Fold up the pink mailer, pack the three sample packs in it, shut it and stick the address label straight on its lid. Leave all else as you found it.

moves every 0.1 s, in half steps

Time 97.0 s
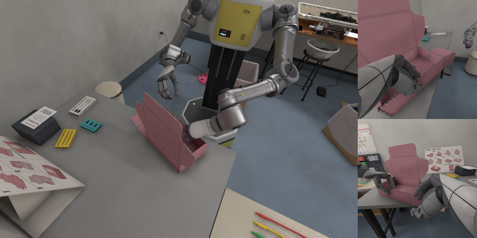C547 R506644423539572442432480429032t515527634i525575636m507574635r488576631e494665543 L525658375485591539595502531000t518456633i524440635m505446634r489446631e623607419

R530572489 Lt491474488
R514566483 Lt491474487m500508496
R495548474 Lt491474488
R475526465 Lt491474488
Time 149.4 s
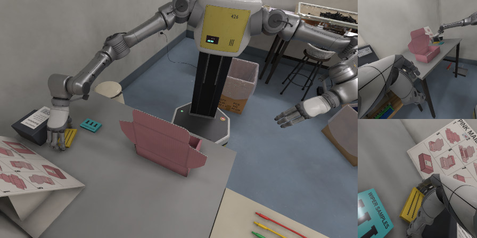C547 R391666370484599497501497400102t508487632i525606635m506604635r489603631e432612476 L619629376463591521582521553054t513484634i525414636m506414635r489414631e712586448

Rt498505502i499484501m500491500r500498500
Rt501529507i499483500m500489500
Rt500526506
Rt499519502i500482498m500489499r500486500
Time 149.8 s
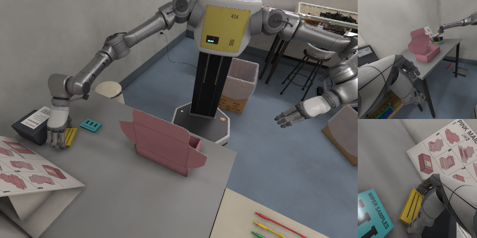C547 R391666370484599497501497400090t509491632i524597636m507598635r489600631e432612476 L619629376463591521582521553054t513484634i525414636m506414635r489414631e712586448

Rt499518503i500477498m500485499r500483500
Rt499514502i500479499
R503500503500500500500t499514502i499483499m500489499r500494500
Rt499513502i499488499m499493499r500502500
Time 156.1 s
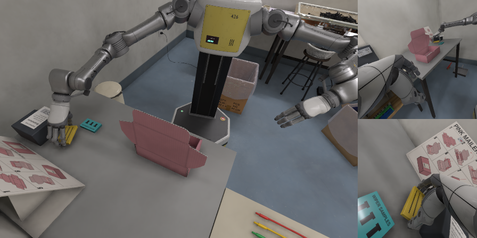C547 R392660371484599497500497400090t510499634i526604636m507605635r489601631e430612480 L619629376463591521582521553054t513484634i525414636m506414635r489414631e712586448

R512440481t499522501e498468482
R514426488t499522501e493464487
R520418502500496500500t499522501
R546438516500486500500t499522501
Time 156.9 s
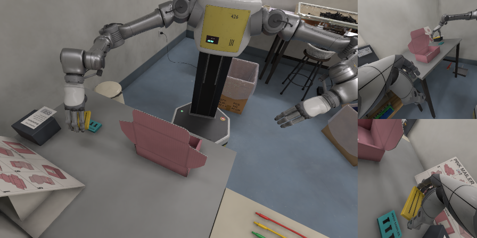C547 R413641375485599493519496402089t510499634i525604636m507605635r489600631e424605489 L619629376463591521582521554054t513484634i525414636m506414635r489414631e712586448

R600494538501472499500t499522501
R600494538501470499500t499522501
R600492535500470497500t499522501
R601494525501470496500t498522501
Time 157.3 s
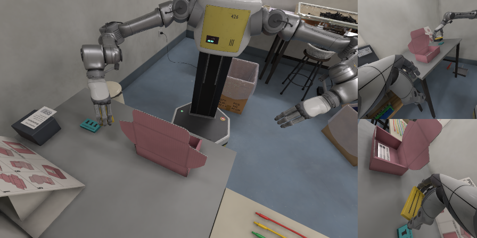C547 R435640382486598490540496408090t510499634i525604636m507605635r489600631e422606496 L619629376463591521582521553054t513484634i525414636m506414635r489414631e712586448

R602498515503472497500t498522501
R602502501501472499500t498522501
R600504488501470499500t498522501
R599504475500470497500t498522501
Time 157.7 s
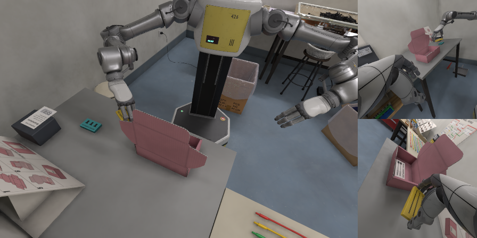C547 R457640383489599488559497419090t510499634i525604636m507605635r489600631e425608491 L619629376463591521582521553054t513484634i525414636m506414635r489414631e712586448

R598506470500472497500t498522501
R598506467500472500500t498522501
R597506465500470500500t498522501
R597506465499472499500t498522501
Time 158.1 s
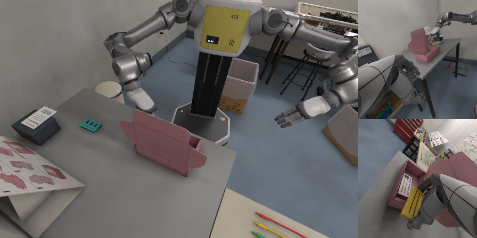C547 R481642374492599486577497436090t510499634i525604636m507605635r489600631e432612476 L619630376463591521582521553054t513484634i525414636m506414635r489414631e712586448

R597508465499472499500t498522500
R594508466500472500500t498522500
R587512467500474500500t498522500
R567524473499480499500t498522501
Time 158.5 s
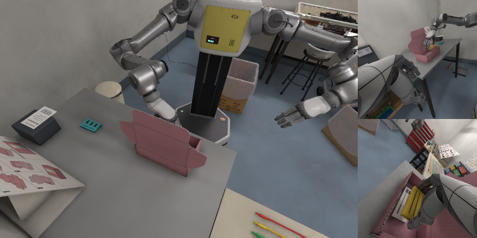C547 R501645366495599485588497453090t510499634i525604636m507605635r489600631e443614461 L620630376463591521582521553054t513484634i525414636m506414635r489414631e712586448

R545536482499486499500t498522501
R521548490t497522501
R504556496t497522501
R499550499499500499500t497522501
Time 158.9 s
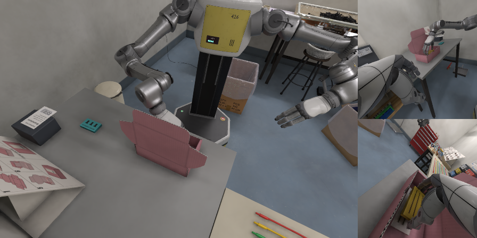C547 R506656363496599485590497457090t510499634i525604636m507605635r489600631e448618458 L620630376463591521582521553054t513484634i525414636m506414635r489414631e712586448

R499538501t497522501
R499524501t497522501
R499512501t497522500
R500504503t497522500
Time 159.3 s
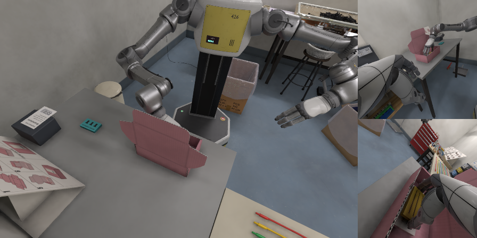C547 R506661363496599484590497457090t510498634i525604636m507605635r489600631e449621459 L620630376463591521582521554054t513484634i525414636m506414635r489414631e712586448

Rt497522500
Rt497522501
Rt497522501
Rt497516501i499491501m500494500
R497500503t499506500i500497500m500498500r501500500
Rt500499500i500501500m500501500r500501500
hold
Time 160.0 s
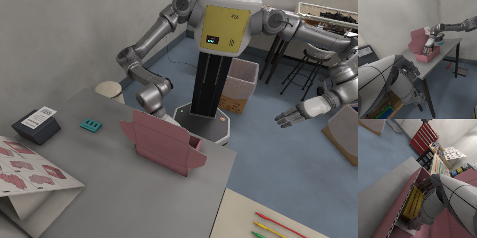C547 R506661363496599484590497457091t510497634i525605635m507605635r489600631e449621459 L620630376463591521582521554054t513484634i525414636m506414635r489414631e712586448

Ri500501500m500501500r500502500
Rt500500501m500501500
Rt500498500i500502500m500503500r500504500
Rt499494499i500505500m500507500r500507500
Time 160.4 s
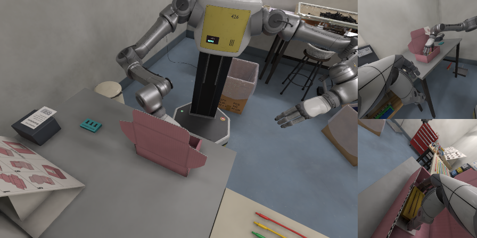C547 R506661363496599484590497457096t510495634i525607635m507608635r489602631e449621459 L620630376463591521582521553054t513484634i525414636m506414635r489414631e712586448

Rt499491498i500508499r500513499
Rt499491498i499505499
Rt500497499r500506500
Rt500501500
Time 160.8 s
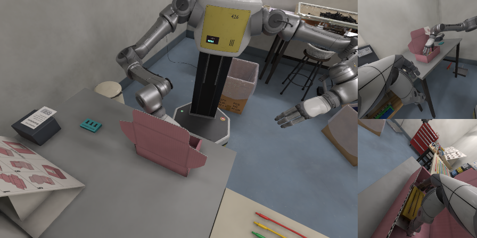C547 R505661363496599484590497457104t508487632i525614634m507614635r489615631e449621459 L620630376463591521582521553054t513484634i525414636m506414635r489414631e712586448

hold
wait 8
R500490503
R500480503
R499456504
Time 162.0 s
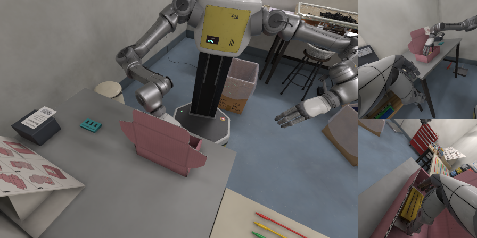C547 R506660363496599484590496457104t509488632i524614634m507614635r489615631e449621459 L620630376463591521582521554054t513484634i525414636m506414635r489414631e712586448

R496434507500502500500t500501501i500498501m500498500r500497500
R485434510500508500500t501504501i500495501m500494500r500493500
R469446515501514499500t501508501i500491501m500491500r500490500
R451464522501522496500t502510501i500490500m500489500r500489500
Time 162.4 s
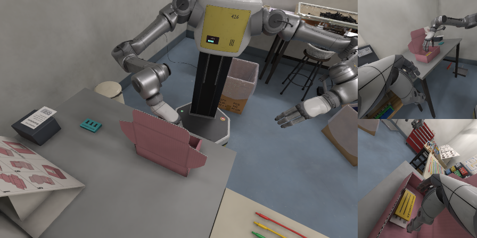C547 R501646365496599485586496450096t509494633i524606636m507607635r489606631e445615460 L620630376463591521582521553054t513484634i525414636m506414635r489414631e712586448

R434478528501530496500t502511501i500490500m500489501r500489500
R424486530501534496500t501506500i500495500m500494500r500494500
R421488530501536496500t501505500i500495500m500495500r500496500
R423490531503536497500t500501500i500499500m499500500
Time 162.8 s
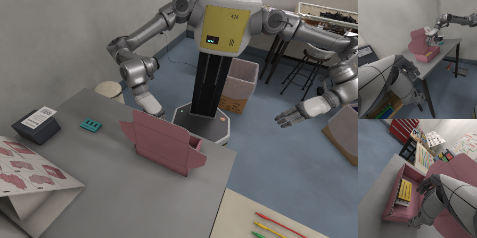C547 R487643371495599487573494431080t511503634i524599635m507598635r489598631e436615471 L619629376463591521582521554054t513484634i525414636m506414635r489414631e712586448

R423490531503536497500t500507500i500495500m500498500
R423490531503536497500t500502500i501499500
R421490530503536497500t500504500i500498500
R423492528501536496500t500499500i500501500
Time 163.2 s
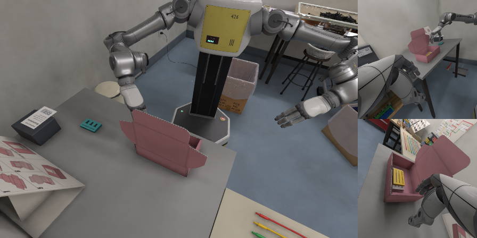C547 R468641378495599490548494412073t511507634i525596635m507596635r489597631e429614483 L619629376463591521582521554054t513484634i525414636m506414635r489414631e712586448

R421494527501536496500
R423498526503536497500
R423502523503536497500
R421504519503534497500
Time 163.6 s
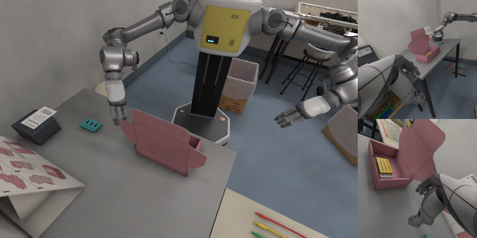C547 R451641383496600493522494403074t511506634i524596635m507596635r489597631e426613493 L619629376463591521582521554054t513484634i525414636m506414635r489414631e712586448

R420508517503534497500
R420512517501536499500
R421512516501536499500
R420514514503536497500
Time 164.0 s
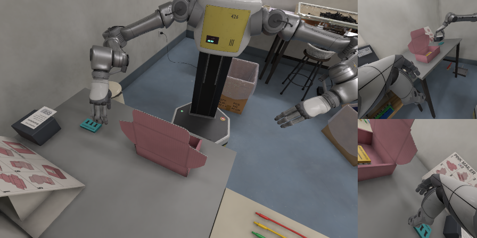C547 R433643386497600495495495400074t511506634i524597635m507596635r489597631e424613499 L619629376463591521582521554054t513484634i525414636m506414635r489414631e712586448

R420514514503536497500
R420514514501536499500
R425512514501534499500
R442510511501526499500
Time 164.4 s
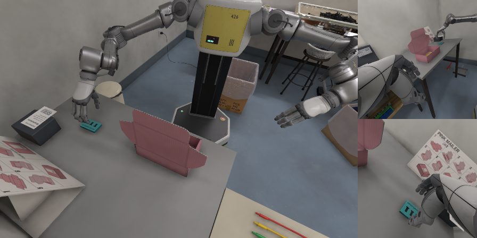C547 R416647389499600498469498405074t511506634i524597635m507596635r489597631e424613502 L619629376463591521582521554054t513484634i525414636m506414635r489414631e712586448

R462506508500518500500
R483502503
hold
hold
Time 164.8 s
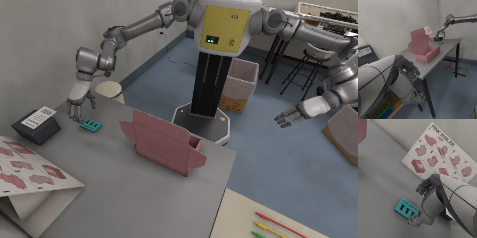C547 R412647390499600498464498407074t511506634i524597635m507596635r489597631e424614502 L619629376463591521582521554054t513484634i525414636m506414635r489414631e712586448

hold
R500510503500502500500i500499500
R499526501500504500500
R496546499500504500500
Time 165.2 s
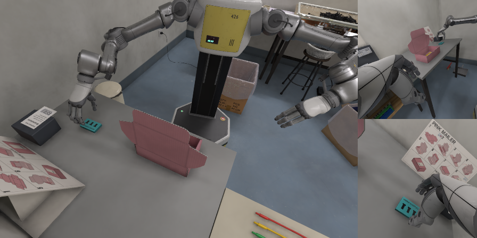C547 R412652389499600498462498407074t511506634i524596635m507596635r489597631e425615502 L619629376463591521582521553054t513484634i525414636m506414635r489414631e712586448

R496558496500504500500t500502500i500498500m500498500r500498500
R497558497500504500500t501505500i500495500m500495500r500494500
R497548500499504501500
R499534501t500502500i500499500m500499500
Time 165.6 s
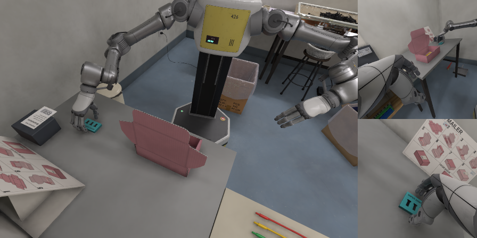C547 R411664389499600498460498408065t512510634i524591635m507592635r489592631e428622501 L619629376463591521582521553054t513484634i525414636m506414635r489414631e712586448

R501522501t500508500i500496500m500498500r500494500
R501512501t500502500i500497500m500497500r500497500
Rt501505500i500493500m500493500r499495500
R500502503t501507500i500492500m500491500r499494500
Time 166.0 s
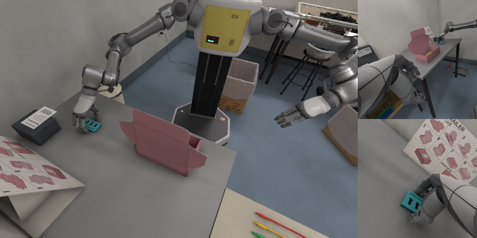C547 R411666389499600498460498409058t512513634i524587635m507588635r489587631e428623501 L620629376463591521582521554054t513484634i525414636m506414635r489414631e712586448

Rt502510500i500490500m500489500r500490500
Rt502511500i500495500m500494500r500495500
R500502500t501506500i500495500m500495500r500495500
R500500500t500506499i500497499m500499499r500500501
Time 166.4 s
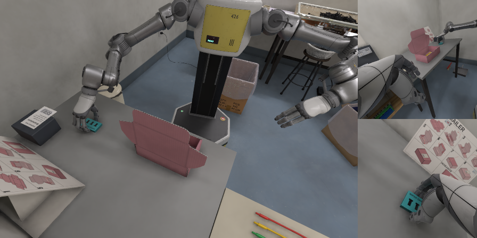C547 R411666389499600498460498408049t513515634i525580636m507580636r488580631e428623501 L619629376463591521582521553054t513484634i525414636m506414635r489414631e712586448

R500494500t501514498i500493499m500497499r500499500
R500472503t502523496i499490498m500495498r500497499
R500450503t501522496i499489498
R501450501t502523496i499487498m499492499
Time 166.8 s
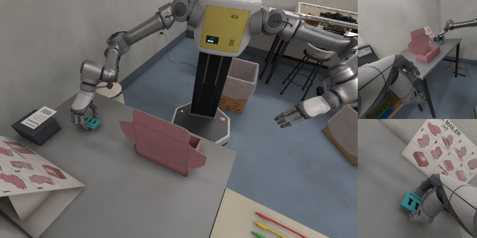C547 R411659388499600497460497409046t513518634i524580635m507581635r488581631e427621501 L619629376463591521582521553054t513484634i525414636m506414635r489414631e712586448

R501466501t501522496
R500482503t501522496
Rt501523496m500493498
Rt501523496
Rt501523496
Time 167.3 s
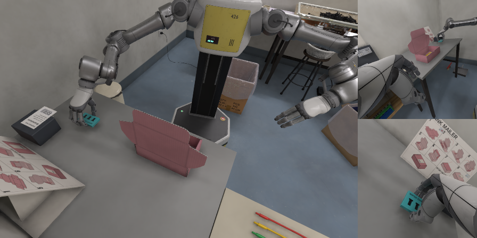C547 R411656389499600498460497409046t513517634i525579636m506580635r488580631e426619501 L619629376463591521582521554054t513484634i525414636m506414635r489414631e712586448

R501494501t501523496
R501476501t501523496
R504454501t501523496
R518438498t501523496
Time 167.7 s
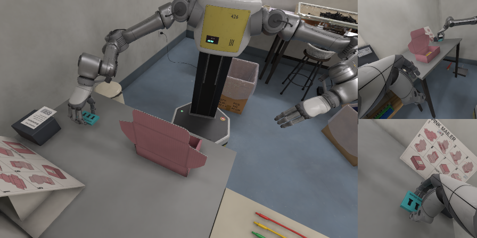C547 R411653389499600498460497409046t513517634i525579636m507580635r488580631e425617501 L619629376463591521582521553054t513484634i525414636m506414635r489414631e712586448

R539436494t501523496e494474480
R572456489t501523496
R597478482t501523496
R607490481501502499500t501523496
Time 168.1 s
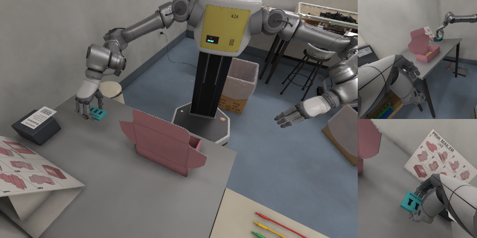C547 R426642386499600497460497409046t513517634i525579636m507580635r488580631e426615496 L619629377463591521582521554054t513484634i525414636m506414635r489414631e712586448

R606490479t501523496
R607490481t501523496
R607490481t501523496
R606492479500500500500t501523496
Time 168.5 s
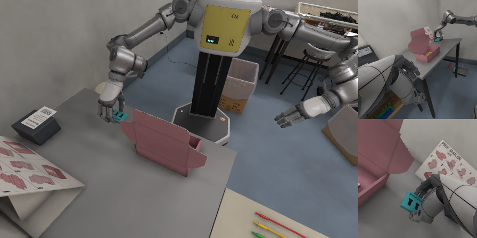C547 R447640382499600498459497409046t513517634i525579636m507580635r488580631e432620485 L619629376463591521582521553054t513484634i525414636m506414635r489414631e712586448

R606496477t501523496
R603500471t501523496
R601502467501500499500t501523496e549510428
R598506461t501523496
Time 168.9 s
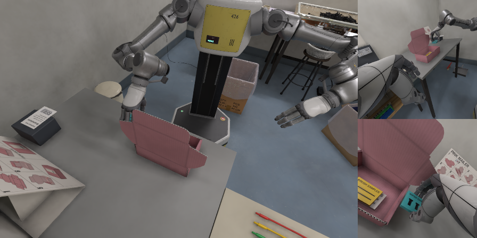C547 R472640375499600498458498409046t513517634i525579636m507580635r488580631e442624471 L620630376463591521582521553054t513484634i525414636m506414635r489414631e712586448

R597508457500502500500t501523496
R598510456t501523496
R597512457t501523496
R585518460t501523496
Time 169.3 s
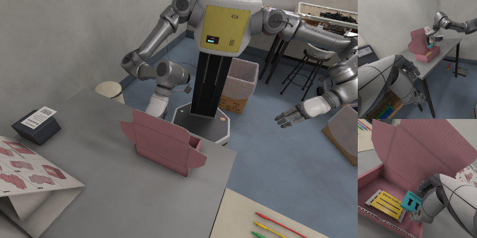C547 R491643366499600499457498410046t513517634i525579636m507580635r488580631e457626456 L620630376463591521582521553054t513484634i525414636m506414635r489414631e712586448

R571524466t501523496e554504461
R545540476t500523496e535510481
R518552487t500523496e520520500
R501550496t500523496e510522510
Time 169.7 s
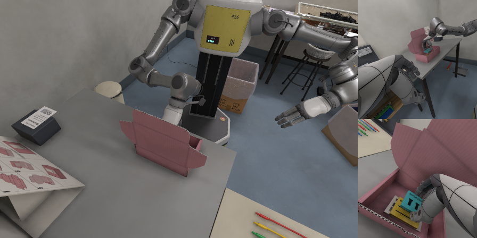C547 R505650359498600499457498410046t513517634i525579636m507580635r488580631e465629451 L620630376463591521582521553054t513484634i525414636m506414635r489414631e712586448

R494540500t500523496e503516511
R497528503t500523496
R499514501t500523496
R499504501t500523496
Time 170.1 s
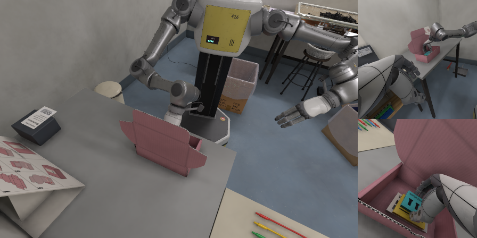C547 R505658358499600498457498410046t513517634i525579636m507580635r488580631e466631452 L620629376463591521582521553054t513484634i525414636m506414635r489414631e712585448

Rt500523496
Rt500523496
Rt500523496
R499498501t500523496
Rt500523495
Rt500523495
Rt500523496
Rt500519497i499489498m500494499r500498500
Rt500508499i500496499m500498499r500499500
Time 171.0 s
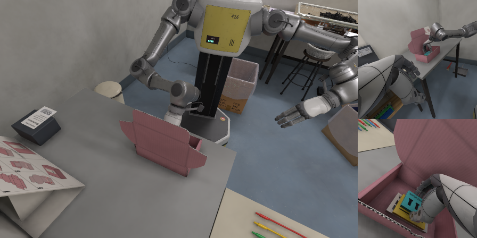C547 R505658358499600498457498410047t513517634i525579636m507580636r488580631e466631452 L620630376463591521582521553054t513484634i525414636m506414635r489414631e712586448

Rt500499500i500501500m500501500r500501500
hold
Ri500501500m500501500r500501500
Rt500500499i500501500m500501500r500501500
Rt500498500i500502500m500502500r500503500
Rt499495500i500507500m500507500r500506500
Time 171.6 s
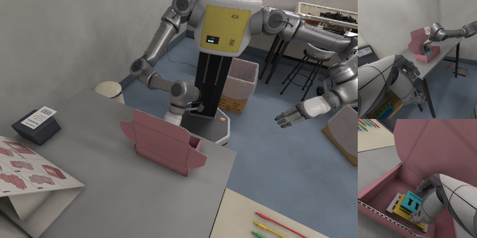C547 R505658358499600498457498410051t513514633i525582636m507582635r488582631e466631452 L620630376463591521582521554054t513484634i525414636m506414635r489414631e712586448

Rt499494500i500508500m500507500r500507500
Rt499497500
Rr500503500
Rt500502500
Rt500503500
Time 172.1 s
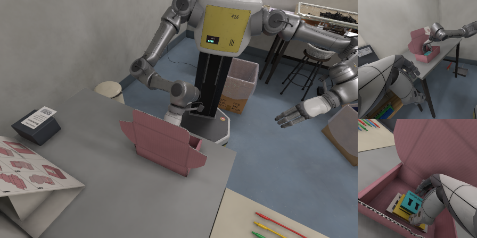C547 R505658358499600498457498410062t512511634i525590636m507589635r488590631e466631452 L620630376463591521582521554054t513484634i525414636m506414635r489414631e712586448

hold
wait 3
R499492504
R499482504
R497462506
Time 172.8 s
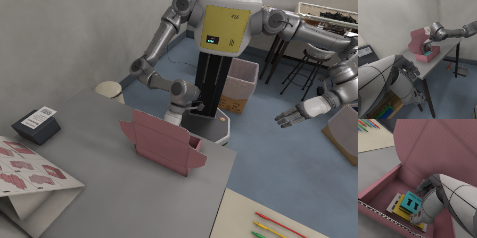C547 R505657358499600498457498410061t512512634i525590636m507589635r488590631e466631452 L620630376463591521582521554054t513484634i525414636m506414635r489414631e712586448

R496440510499498499500t500501500i500499500m500499500r500499500
R489440523499490496500i500500499r500497500
R477452536497482492500t500506500i500497500m500498500
R466468547497474489500t500501500i500499500m500499500r500499500
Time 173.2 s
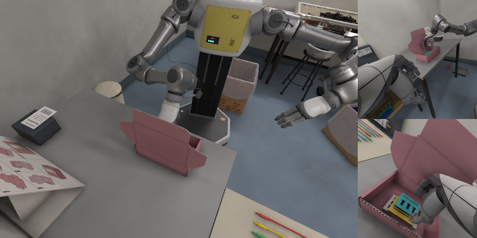C547 R503646361501600497462498408060t512513634i525589635m507588635r488588631e460628454 L620630376463591521582521553054t513484634i525414636m506414635r489414631e712586448

R460478553495468487500t500501500r500499500e431496564
R460482556494466486500t500508500i500495500m500497500
R460480556494466486500t500501500i500499500m500499500
R459482557497466486500i500499500
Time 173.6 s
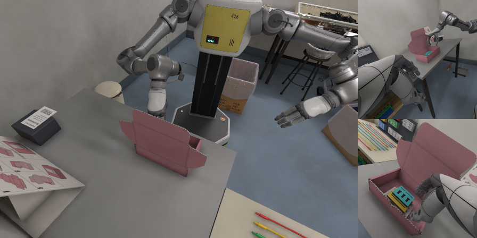C547 R496641372511599494484496401051t513518634i525586635m507586636r488587631e445627470 L619629376463591521582521554054t513484634i525414636m506414635r489414631e712585448

R459482557497466486500
R459482557495466485500
R457482556495466485500
R459482555495466485500
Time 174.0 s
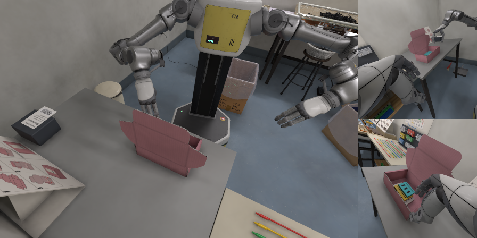C547 R486637386523597495513492401054t513516634i525586635m507586636r488587631e433623486 L620629376463591521582521554054t513484634i525414636m506414635r489414631e712586448

R460482556495466485500
R459480555495466485500
R459480555495468485500
R460482553497468486500
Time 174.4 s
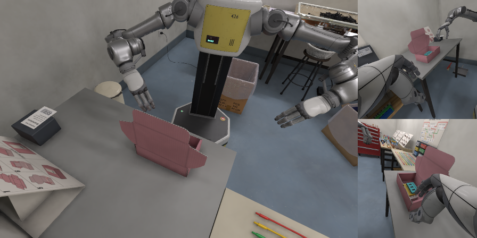C547 R478632398534594498536485408054t513516634i525586635m507586636r488587631e425617501 L619629376463591521582521554054t513484634i525414636m506414635r489414631e712586448

R461484552497468486500
R468486542497472489500
R477488530497480492500
R489492517500490494500
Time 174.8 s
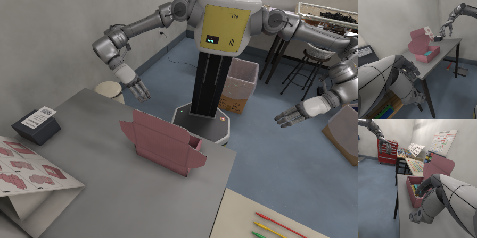C547 R472630406541591503551480416054t513516634i525586635m507586636r488587631e423614508 L619629376463591521582521554054t513484634i525414636m506414635r489414631e712586448

hold
hold
hold
B504501492
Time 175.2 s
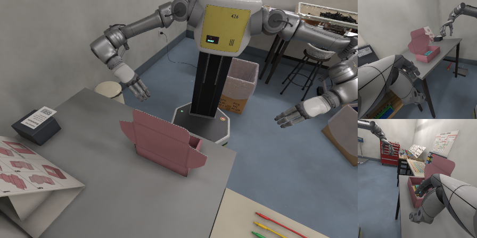C547 R472629407542591504553479418054t513516634i525586635m507586636r488587631e423614508 L619629376463591521582521554054t513484634i525414636m506414635r489414631e712586448

B513504476
B523507459
B530509448
B533509444
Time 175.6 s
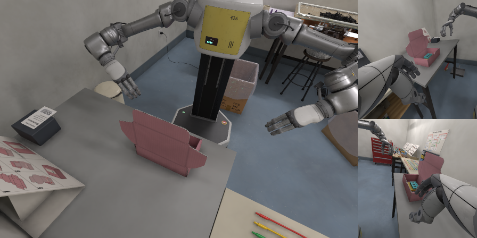C547 R460629410542591499543479412054t513516634i525586635m507586636r488587631e423614515 L603630363466591525587521544054t513484634i525414636m506414635r489414631e703586423

B530508448
B523506459
R501496510 B513504476
hold
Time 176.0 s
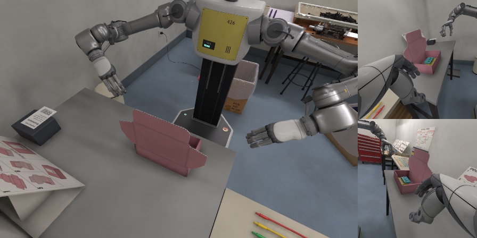C547 R447629414542591495533479408054t513516634i525586635m507586636r488587631e423614524 L584630350469591529592521533054t513484634i525414636m506414635r489414631e690585398

hold
hold
hold
hold
